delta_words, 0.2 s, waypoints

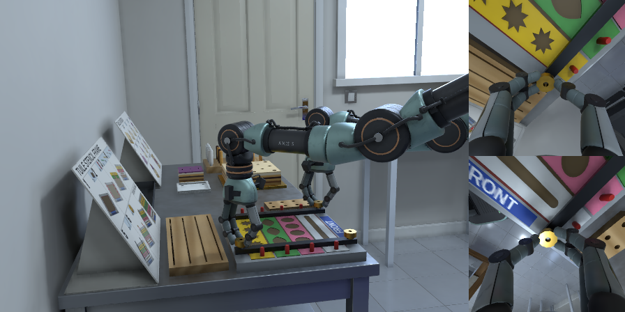R 231 389 1242, -1 100 0, -79 0 61, 20, tips 0 -19 145, 12 19 146, -12 18 146. L 3 389 974, 0 100 0, 70 0 -71, 20, tips 0 19 145, 12 -17 146, -12 -18 146. Base. Camera 450, -1 20 98, 100 3 0

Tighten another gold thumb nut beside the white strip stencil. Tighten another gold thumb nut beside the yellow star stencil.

R left 2 cw 30 close 15t500516494i500489496m500489496 L left 2 cw 29 close 15t500481492i500514495m500516494 B500500500
